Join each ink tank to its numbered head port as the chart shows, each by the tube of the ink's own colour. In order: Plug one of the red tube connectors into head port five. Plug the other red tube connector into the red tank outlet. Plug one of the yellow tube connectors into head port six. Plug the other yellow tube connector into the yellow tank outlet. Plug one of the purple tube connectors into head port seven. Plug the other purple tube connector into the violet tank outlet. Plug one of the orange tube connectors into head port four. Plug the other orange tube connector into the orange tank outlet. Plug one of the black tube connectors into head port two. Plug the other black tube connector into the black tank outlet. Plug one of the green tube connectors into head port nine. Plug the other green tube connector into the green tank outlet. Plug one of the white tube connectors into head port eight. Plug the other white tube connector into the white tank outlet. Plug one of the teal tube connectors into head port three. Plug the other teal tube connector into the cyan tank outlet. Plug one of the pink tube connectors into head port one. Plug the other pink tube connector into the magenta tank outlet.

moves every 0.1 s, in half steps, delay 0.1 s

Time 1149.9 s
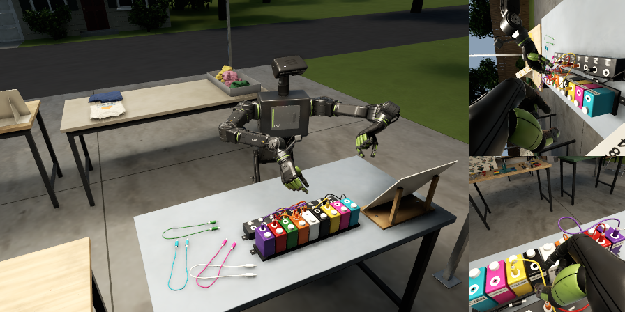C529 R568687518563576484475500403013t515527625i515567626m507543574r490540566l479539560e488662602 L634665536494571430600500492013t515473624i515433625m506456574r490460566l478461560e681658631

R565484580504496516500e529468493
R567488582505496513500e536468493
R563488577504496511500e537470495
R552490564502498510500e537480495
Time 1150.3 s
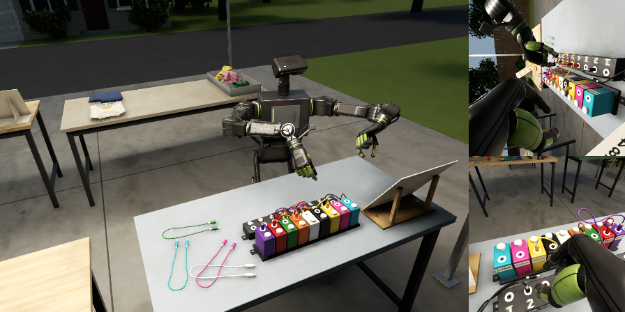C529 R582685536555583488478500402012t515527625i515566626m507543574r490540566l479539560e492654602 L634666536494571430600500492013t515473624i515433625m506456574r490460566l478461560e681658631

R537490546501498508500e528488496
R516494524e516492498
hold
hold
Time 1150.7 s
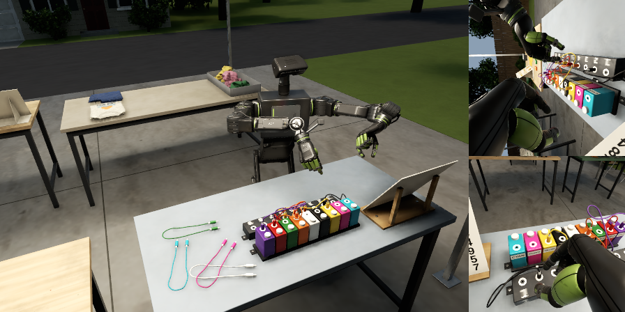C529 R588684544551585489479500402012t515527625i515566626m507543574r490540566l479539560e498651601 L634666536494571430600500492013t515473624i515433625m506456574r490460566l478461560e681658631

hold
hold
R507500502501490504500t500499500i500501500 L514506520500502500500
R517504500502478510500 L530516540500504500500
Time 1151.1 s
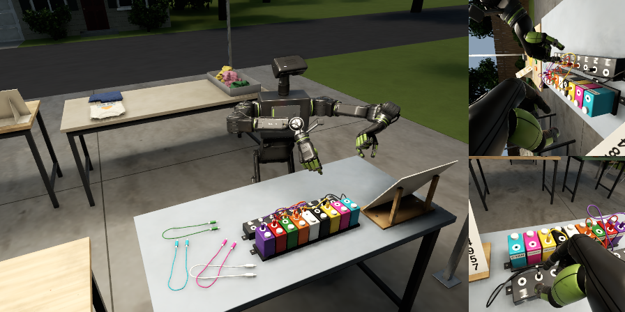C529 R588684544551586490480500402012t515527625i515566626m507543574r490540566l479539560e497651601 L634666536494571430600500491013t515473624i515433625m506456574r490460566l478461560e681658631

R524508502501472515500 L547524557498506501500
R524508502500468517500 L553528566500510500500
R524508502500468517500 L549526561500508500500
R523508500500468517500 L534520545500506500500
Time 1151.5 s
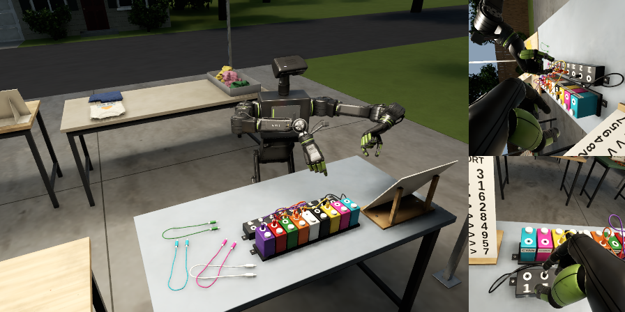C529 R594686544541591501502500400014t515526625i515567626m507543574r490540566l479539560e502651600 L645672549490571430599500486013t515473624i515433625m506456574r490460566l478461560e689663642

R523510500497468516500 L516510524
R523510500496468517500 L504502509502502499500
R524508502496468517500
R525508503495468515500
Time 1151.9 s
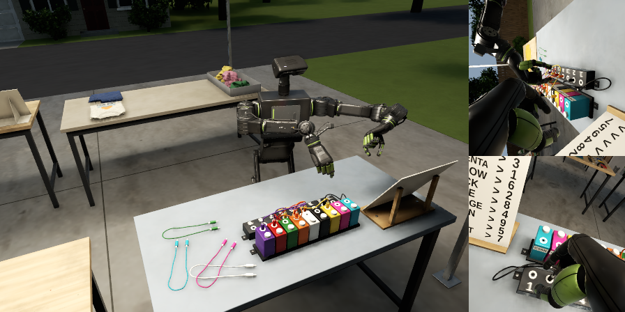C529 R599689543528596508526500403014t515526625i515567626m507543574r490540566l479539560e510652599 L648674553489571430599500484013t515473624i515433625m506456574r490460566l478461560e692664648

R525508503493468515500
R525508503491468516500
R525508503490468514500e542500503
R525510503490468514500
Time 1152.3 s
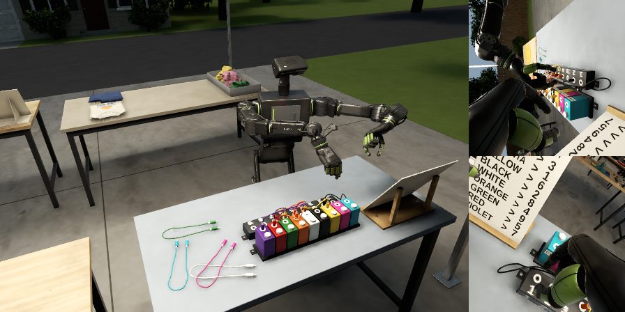C529 R605692544512599508551500414014t515526625i515567626m507543574r490540566l479539560e521653600 L648674553489571430599500484013t515473624i515433625m506456574r490460566l478461560e692664648

R523508504490468512500
R523508504490468512500
R523508504487468511500
R524510506487468511500
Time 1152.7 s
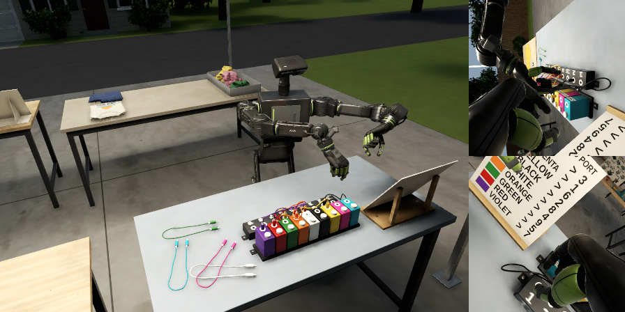C529 R610694544502600502568500427014t515526625i515567626m507543574r490540566l479539560e527654601 L648674553489571430599500484013t515473624i515433625m506456574r490460566l478461560e692664647

R524510506487468511500
R523512504486468509500
R521522505486470508500
R517536504488474507500
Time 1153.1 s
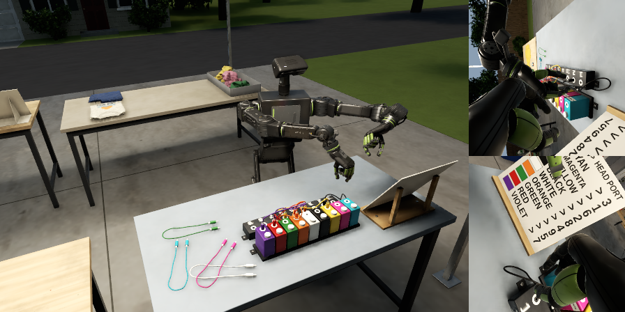C529 R615697544495600492584500446014t515526625i515567626m507543574r490540566l479539560e534656602 L648674553489571430599500484013t515473624i515433625m506456574r490460566l478461560e692664647

R508546503493484503500
R501548502
R496530501
R496508501498500501500
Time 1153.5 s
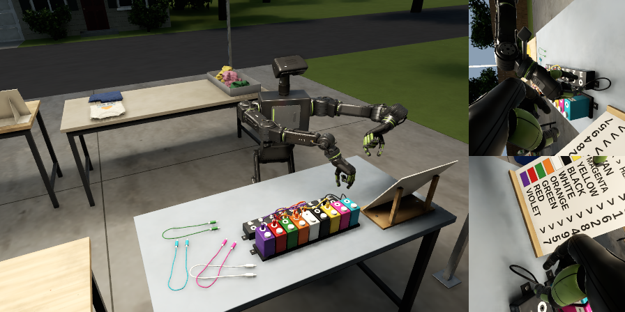C529 R617707543493599487589500454014t515526625i515567626m507543574r490540566l479539560e536662602 L648674553489571430599500484013t515473624i515433625m506456574r490460566l478461560e692664647

hold
R498496505500500500500
hold
R496498501
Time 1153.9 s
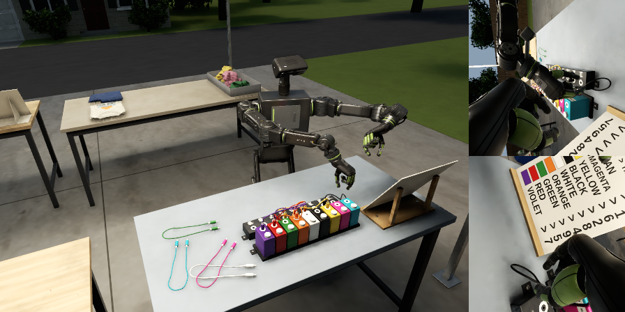C529 R617707544493599487589500455014t515526625i515567626m507543574r490540566l479539560e536663602 L648674553489571430599500484013t515473624i515433625m506456574r490460566l478461560e692664647

R496510500
R496522500e507508502 Le501500497
R496528500
R497526499
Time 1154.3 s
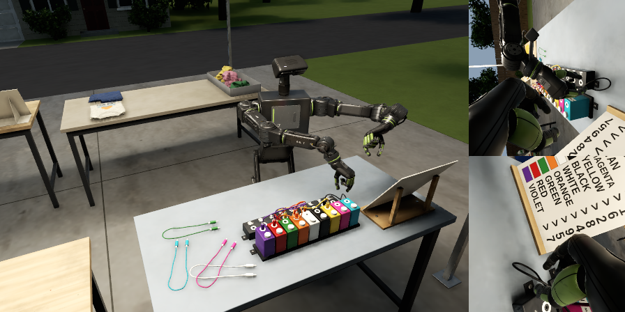C529 R617711543493599487589500454014t515526625i515567626m507543574r490540566l479539560e536664602 L648674553489571430599500484013t515473624i515433625m506456574r490460566l478461560e692664647

R496528500
R496524500
R496514500
R496504501
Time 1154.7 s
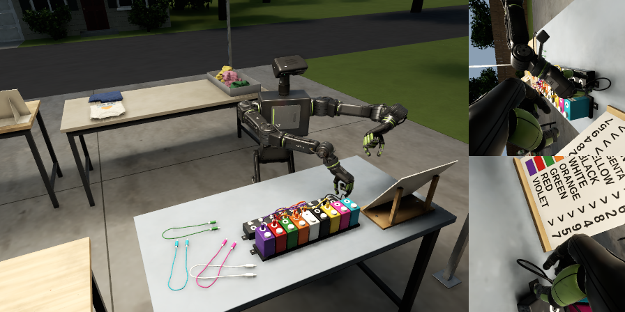C529 R616717542493599487589500454014t515526625i515567626m507543574r490540566l479539560e536667602 L648674553489571430599500484013t515473624i515433625m506456574r490460566l478461560e692664647

R497498503
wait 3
R497496503
hold
hold
R497496503
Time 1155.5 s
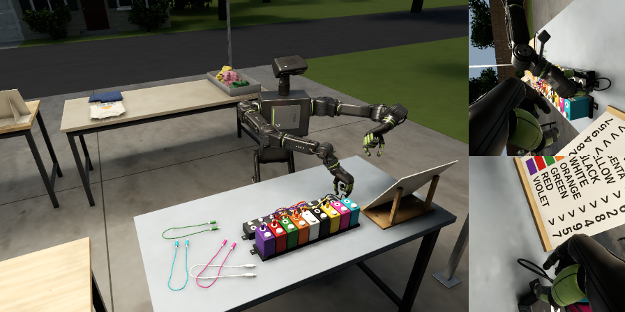C529 R616717542493599487589500454014t515526625i515567626m507543574r490540566l479539560e536668602 L648674553489571430599500484013t515473624i515433625m506456574r490460566l478461560e692664648

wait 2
R497500503t500506500i500493500
R496502501
Rt500506500i501492500
Rt500506500i501492500
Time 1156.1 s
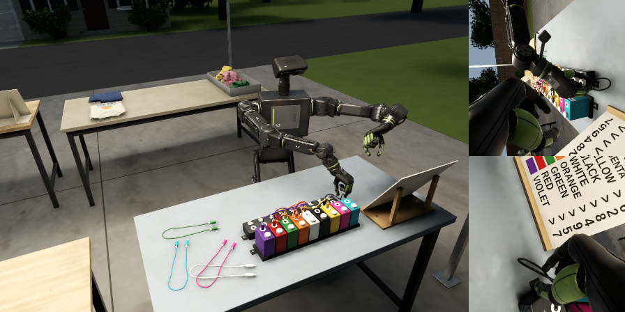C529 R616718542493599487589500454006t515531625i515561626m507543574r490540566l479539560e536668602 L648674553489571430599500484013t515473624i515433625m506456574r490460566l478461560e692664648

Rt500505500i501493500
Rt500506500i501492499
Rt500506499i501492498
Rt500506499i501493498
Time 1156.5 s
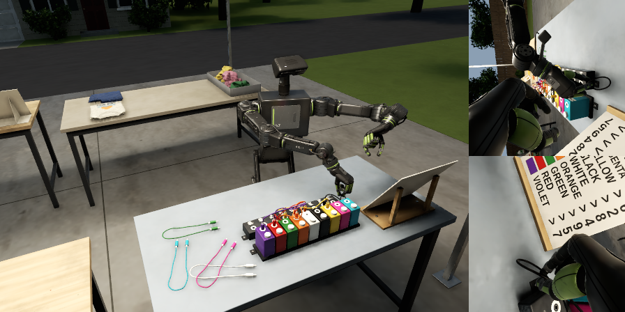C529 R616718542493599487589500454000t515538625i516553626m506543574r490540566l479539560e536668602 L648674553489571430599500484013t515473624i515433625m506456574r490460566l478461560e692664647

Rt500507499
Rt500506500i501498499
R498496505t500506498i501493498l500500499
R502482510t501510496i502488496m500500498r500501498l500500498
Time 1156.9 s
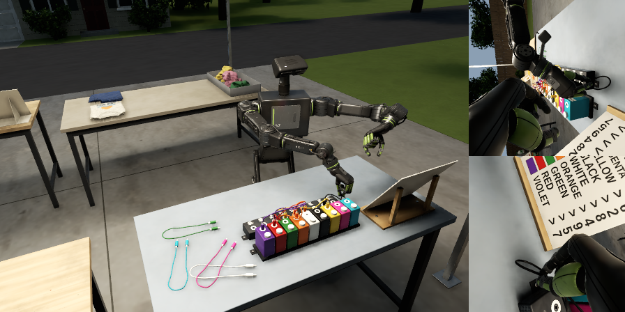C529 R616718542493599487589500454000t515540625i517554626m506543574r490540566l479539560e536668602 L648674553489571430599500484013t515473624i515433625m506456574r490460566l478461560e692664647

R506466517t501513495i502484495m500500497r500500497l501500497
R510458522m500500497r500500497
R511458524m500500497r500500497l501500497
R513458529t500515495i502487495m500500497r500500497
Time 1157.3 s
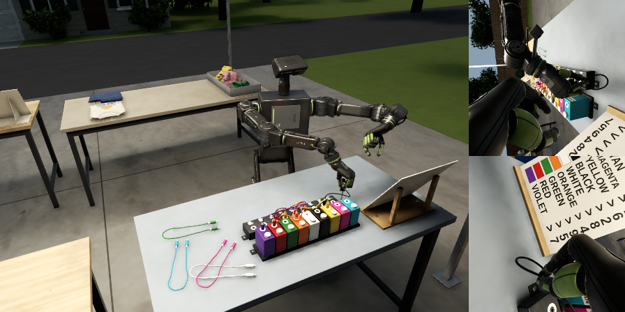C529 R618711545493599487589500454000t516540625i517549625m506543571r490540563l479539557e536665602 L648674553489571430599500484013t515473624i515433625m506456574r490460566l478461560e692664648

R515458535t501515495m500500497r500500497l500500498e507468502
R517458540m500500497r500500497l500500498e505470502
R519460544m500500497l500501498e508474503
R521462543m500500497r500501497l500501498
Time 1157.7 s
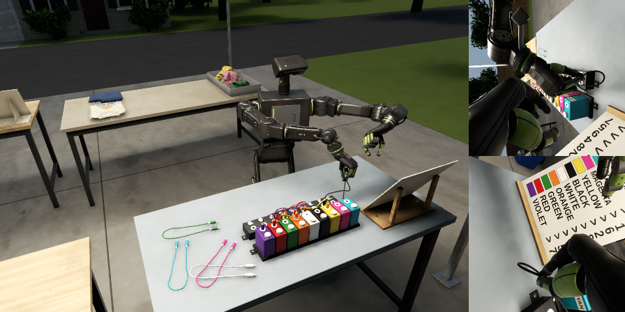C529 R622702553493599487589500454000t516540625i517549625m507543567r490540559l479539554e536659602 L648674553489571430599500484013t515473624i515433625m506456574r490460566l478461560e692664648

R517470539m500500497l500501498
R508478522m500501498
Rr500501499l500501499
Rm500501499 L496498501
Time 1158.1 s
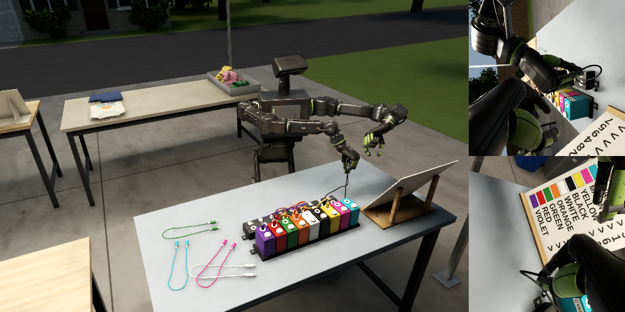C529 R626697559493599487589500454000t516540625i517549625m507544564r490541557l478540552e536655603 L648674553489571430599500484013t515473624i515433625m506456574r490460566l478461560e692664648

Rm500501499r500502499l500501499
hold
hold
R488476496r499501500
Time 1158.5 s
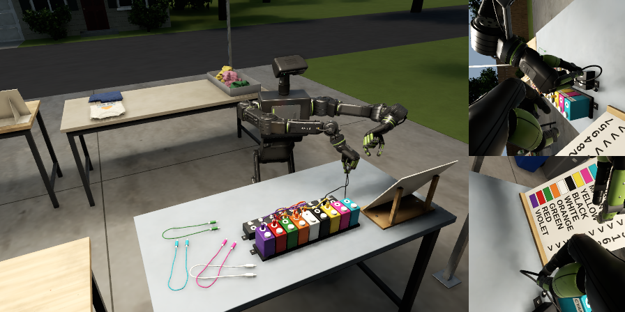C529 R626697559493599487589500455000t516540625i517549625m506545563r490543556l478542551e536655603 L648674553489571430599500484013t515473624i515433625m506456574r490460566l478461560e692664647

R479454489
R470438483
R468434484500502500500
R467432480500504500500
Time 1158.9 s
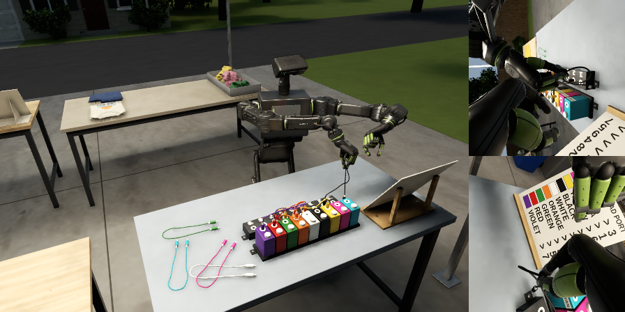C529 R621687556493599487589500454000t516540625i517549625m506545563r490543556l478542551e534651603 L648674553489571430599500484013t515473624i515433625m506456574r490460566l478461560e692664648

R464438479500504500500
R457442478500508500500
R450446476500514500500e484468504
R444452472500520500500e481468505
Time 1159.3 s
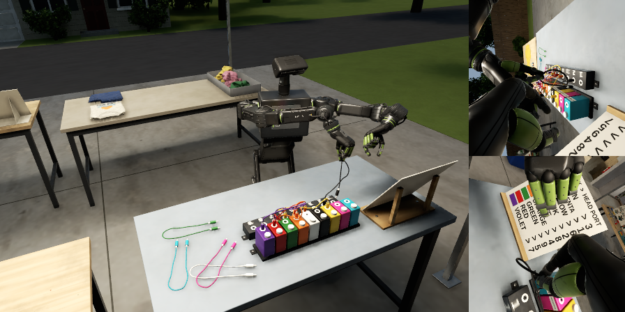C529 R613675551492599487586500450000t516540625i517549625m506545563r490543556l478542551e531645603 L648674553489571430599500484013t515473624i515433625m506456574r490460566l478461560e692664648

R442458471500524500500
R437466470500526500500
R434472473498530501500
R431478481499532503500
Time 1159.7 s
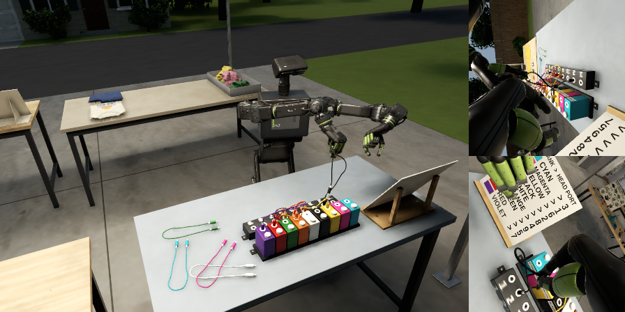C529 R600666544490599489576500435000t516540625i517549625m506545563r490543556l478542551e525639604 L648674553489571430599500484013t515473624i515433625m506456574r490460566l478461560e692664647

R428486491500534500500
R429498505500536500500
R431510515500536500500e444484504
R434516523500534500500
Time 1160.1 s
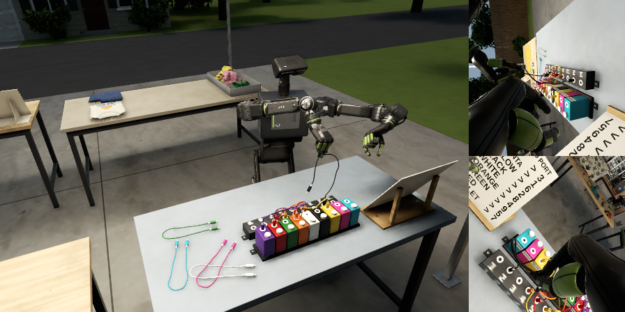C529 R585665543488599492556500417000t516540625i517549625m506545563r490543556l478542551e514636604 L648674553489571430599500484013t515473624i515433625m506456574r490460566l478461560e692664647

R433518525501536502500
R433522525501536502500
R432524524500534500500
R434528518500530500500
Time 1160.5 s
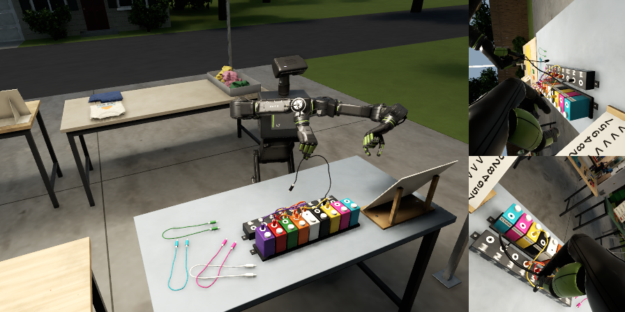C529 R571670548486599495532500405000t516540625i517549625m506545563r490543556l478542551e502634605 L648674553488571430599500484013t515473624i515433625m506456574r490460566l478461560e692664648

R434532512501528502500
R436538507501524502500e462508506
R439542502500520500500e462512506
R440544499500516500500e463518505
